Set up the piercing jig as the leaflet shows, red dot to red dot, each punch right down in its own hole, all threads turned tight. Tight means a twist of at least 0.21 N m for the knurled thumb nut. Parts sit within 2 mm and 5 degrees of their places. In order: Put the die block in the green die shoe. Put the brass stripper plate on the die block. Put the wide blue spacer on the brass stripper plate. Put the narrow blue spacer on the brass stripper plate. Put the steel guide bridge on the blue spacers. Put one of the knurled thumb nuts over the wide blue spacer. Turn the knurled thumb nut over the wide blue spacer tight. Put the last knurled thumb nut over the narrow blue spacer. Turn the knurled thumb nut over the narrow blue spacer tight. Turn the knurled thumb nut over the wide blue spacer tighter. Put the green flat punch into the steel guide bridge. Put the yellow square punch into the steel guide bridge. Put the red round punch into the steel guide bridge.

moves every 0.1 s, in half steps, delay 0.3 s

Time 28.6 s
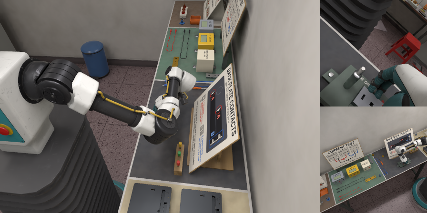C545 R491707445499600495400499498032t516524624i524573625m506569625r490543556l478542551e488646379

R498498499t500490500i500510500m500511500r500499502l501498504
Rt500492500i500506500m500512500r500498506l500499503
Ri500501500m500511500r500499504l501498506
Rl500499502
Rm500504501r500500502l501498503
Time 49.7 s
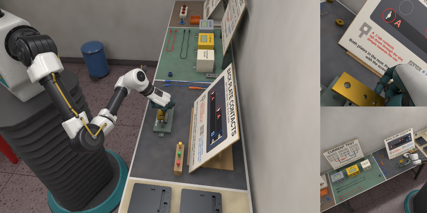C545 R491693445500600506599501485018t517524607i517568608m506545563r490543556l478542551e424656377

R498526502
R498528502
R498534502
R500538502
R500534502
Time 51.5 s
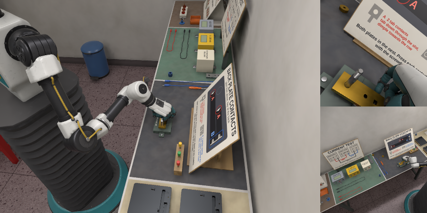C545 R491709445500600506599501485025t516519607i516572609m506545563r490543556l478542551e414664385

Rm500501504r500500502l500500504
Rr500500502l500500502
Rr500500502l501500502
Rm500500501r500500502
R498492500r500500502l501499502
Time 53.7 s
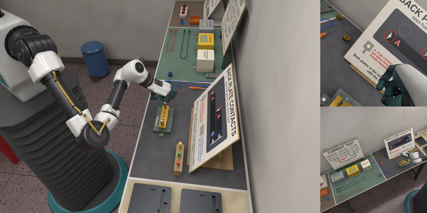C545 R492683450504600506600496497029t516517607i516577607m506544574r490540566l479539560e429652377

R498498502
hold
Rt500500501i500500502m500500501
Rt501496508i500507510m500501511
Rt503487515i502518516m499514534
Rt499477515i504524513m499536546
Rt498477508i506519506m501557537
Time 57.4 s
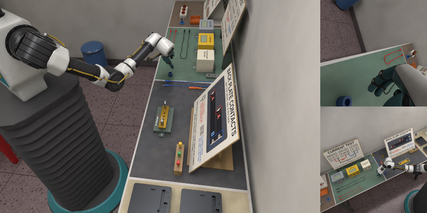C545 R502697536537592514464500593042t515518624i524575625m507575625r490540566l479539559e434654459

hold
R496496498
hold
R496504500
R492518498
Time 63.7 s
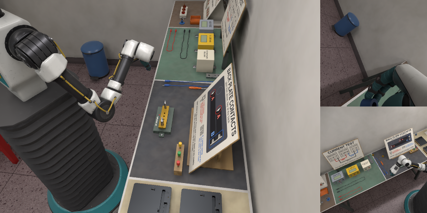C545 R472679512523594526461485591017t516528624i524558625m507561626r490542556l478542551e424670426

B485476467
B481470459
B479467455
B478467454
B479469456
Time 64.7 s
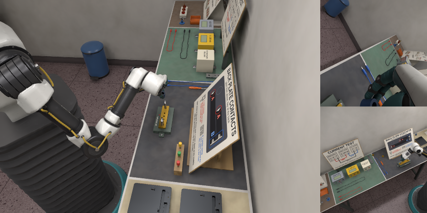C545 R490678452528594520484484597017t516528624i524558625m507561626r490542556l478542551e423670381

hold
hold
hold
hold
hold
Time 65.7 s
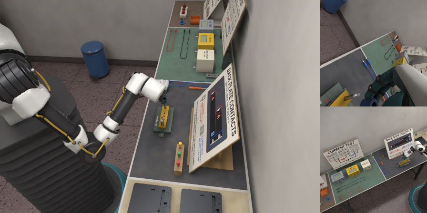C545 R491679448529594519486485598017t516528624i524558625m507561626r490542556l478542551e423670378

R481526431482514482500
R484530448486512488500
R492528473492506494500
R496516493497502497500
hold
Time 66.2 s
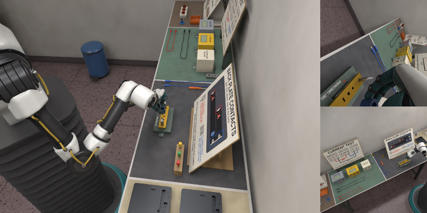C545 R488686433541591504496498600017t516528624i524558625m506561626r490543556l478542551e413672367

hold
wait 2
R499498502
hold
R497498503499500502500
R497504503499500504500
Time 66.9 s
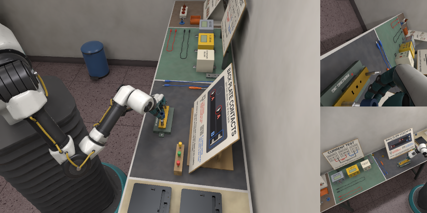C545 R488687432542591503496499600017t516528624i524558625m506561626r490543556l478542551e411673367

R496514501
R496522501
R498524501
R498524501
R499528502
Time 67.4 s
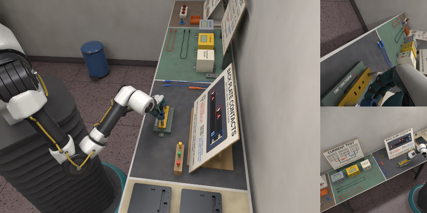C545 R487691432540592502496499600017t516528624i524558625m506561626r490543556l478542551e410673367

R499532502
R498530501
R498524501i499496499m500490495
R499516502
R499508502
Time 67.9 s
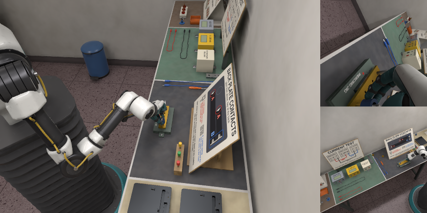C545 R487699432540592502496499600017t516528624i524558625m506561626r490543556l478542551e407674368

R498502501
hold
hold
hold
Rt500508498i499498499m500495498
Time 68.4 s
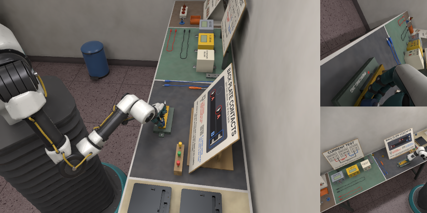C545 R487701432540592503496499600017t516528624i524558625m507561625r490543556l478542551e406674368

Rt500501500i500499500m500499500
Rt500498500i500502500m500502500
Rt500496500i500504500m500504500
Rt500490500i500515500m500511500r500499502l500499501
Rt500488499i500519499m500514499r500500504l501498505
Rt500494499i500519499m500510499r500499504l500499504
Rt500499500i499512499m500504500r500498506l501498504
Ri500501500r500498505l501499504
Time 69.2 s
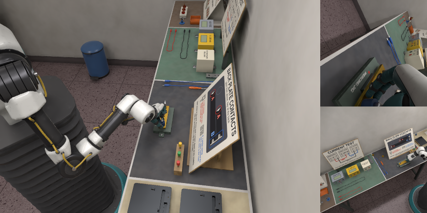C545 R487701432540592503496499600037t515519624i524570625m507572626r490542558l478540552e406674368

Ri500496501r500499504l501499504
Ri500495501
Rt500501500r500500502
Ri500498500l500500501
hold
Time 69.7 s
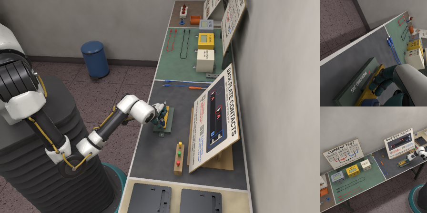C545 R487702432540592502496499600044t515518624i524577625m507576626r490541565l479539559e406674368

hold
hold
R499498502
hold
hold
R499498502
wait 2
R501474502m500499500
R501446502t500505499i500498500m500497499r500500499l500501499
R505422503501502502500t500510499i500496500m499495499r500500497l501500497
R515414502503504503500t499500500i500499500m500499500r500499500l501500500
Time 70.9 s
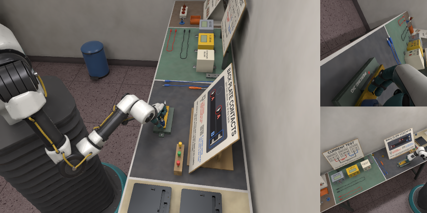C545 R487701432540592502496499600042t515518624i524575625m507576626r490540566l479539559e406674368

R546426501513508509500i500501500r500500501
R571446499521512514500
R573464499521512514500t500498500m500501500l500500501
R552476501516508510500
R526486503509504503500
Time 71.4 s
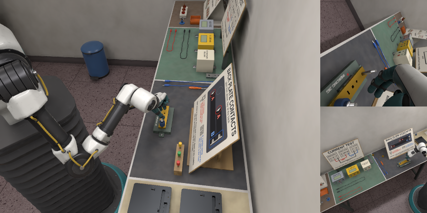C545 R494683433536593507501493600038t515521624i524574625m507573625r490540566l479539559e422668362

hold
R496496501
hold
hold
hold
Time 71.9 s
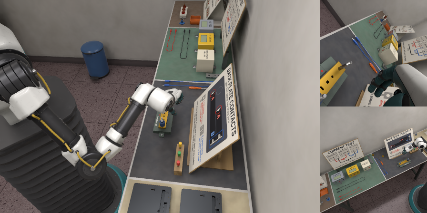C545 R503679433531594514506483598040t515520624i524574625m507574625r490540566l479539560e428664359

B500498499
B498491495
B497482490
B495473485
B494466481
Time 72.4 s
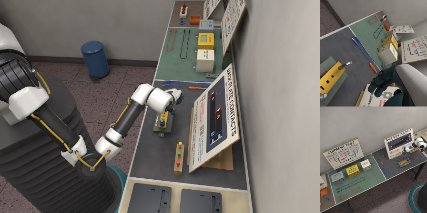C545 R504679431531594514507483598040t515520624i524574625m507574625r490540566l479539560e429664357

B493461479
B492458478
B492460478
B493463479
B494468482
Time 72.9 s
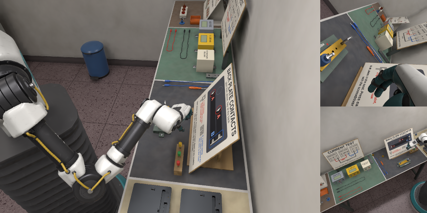C545 R513679403532594512514483598040t515520624i524574625m507574625r490540566l479539560e432664335

B495476487
B497484491
hold
hold
R500498500 B500500500
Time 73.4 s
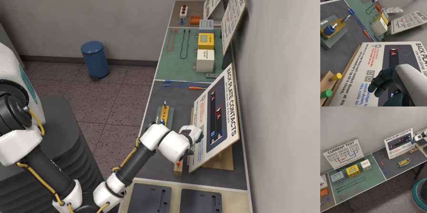C545 R518679380533594510519483597040t515520624i524574625m507574625r490540566l479539560e433664318

R505498473500508500500
R511502438500516500500
R519502412500522500500
R525504401498524501500
R535504400496528500500
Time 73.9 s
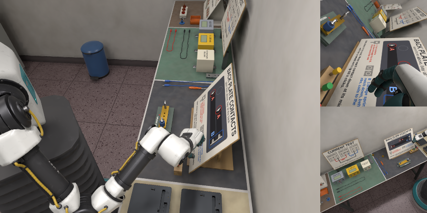C545 R519679374533594508525483595040t515520624i524574625m507574625r490540566l479539560e433661310

R546504408493528499500
R556506417491526500500
R567506421488526499500
R579508424487526500500
R584510428487524500500
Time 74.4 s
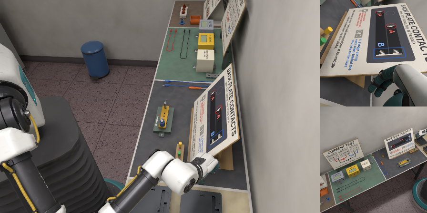C545 R529681348533594496547487587040t515520624i524574625m507574625r490540566l479539560e434646291

R586514434485524500500
R580520443485522500500
R559532460488516499500
R538542473490510498500
R520550486493506499500
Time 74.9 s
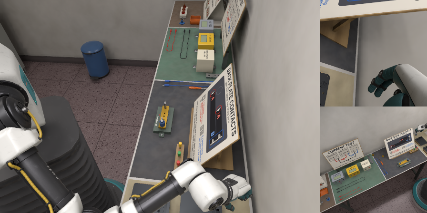C545 R551685328530593478565497576040t515520624i524574625m507574625r490540566l479539560e445649304

R510556493497504499500
R502556499
R498550501
R497528503
hold
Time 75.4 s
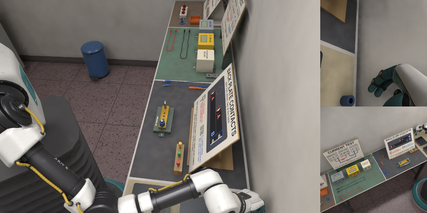C545 R557699323528592473569500572040t515520624i524574625m507574625r490540566l479539560e449652315

hold
hold
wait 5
R496510506
R496524511
R496530511
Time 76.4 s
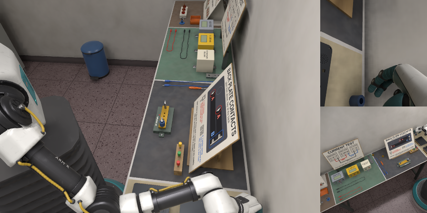C545 R558704324529592472569500572040t515520624i524574625m507574625r490540566l479539560e449653316

R498526505
R498516501
hold
hold
hold
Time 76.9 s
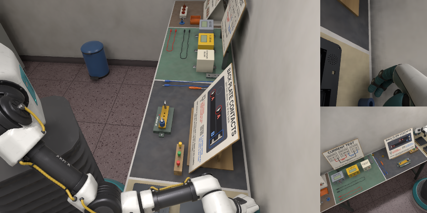C545 R557710325529592472569500572040t515520624i524574625m507574625r490540566l479539560e449654320

Rt500505500i500496500m500495500
hold
Ri500496500m500495500
Rt500504500i500496500m500495500
Ri500496500m500495500
Rt500503500i500496500m500495500
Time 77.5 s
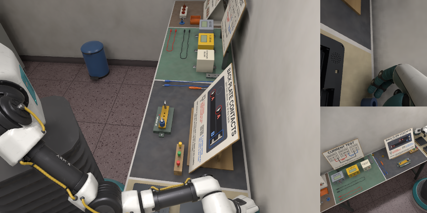C545 R557711325529592472569500572032t515524624i524571625m506570625r490540566l479539560e449654320

Rt500504500i500496500m500495500
Rt500504500i500496500m500495500
Rt500504500i500496500m500495500
Rt500504500i500496500m500495500
Rt500499500i500496500m500500499
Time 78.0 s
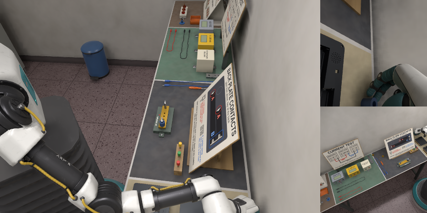C545 R557711325529592472569500572021t515528624i524565625m506563625r490540566l479539560e449654320

hold
Rt500507498i500499499m500496498
Rt501513497i499497499m499493498r500500497l500500498
Rt501511498i499499499m500495499l501500497
Ri499497499m500495498r500500497
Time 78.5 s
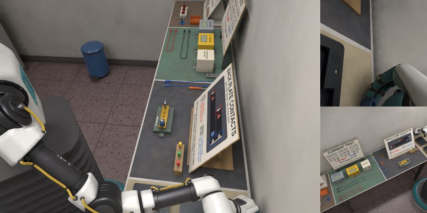C545 R557711325529592472569500572017t515528624i524560625m507560625r490540566l479539560e449654320

R496490502t501510498i499496499m500494498r500500497l501501497
R496482502r500500497
R498468501t500510497r500500497l500500498
R498456501r500500497l500500498
R496460502
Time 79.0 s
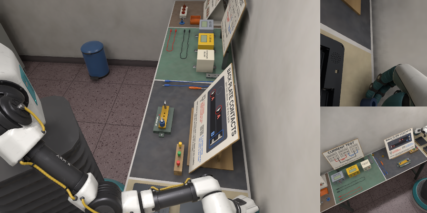C545 R557710325529592472569500572015t516531625i523562625m507560625r490540562l479539556e449654319

R498476501r500501497l500501498
hold
hold
R496496502r500501499l500501499
hold
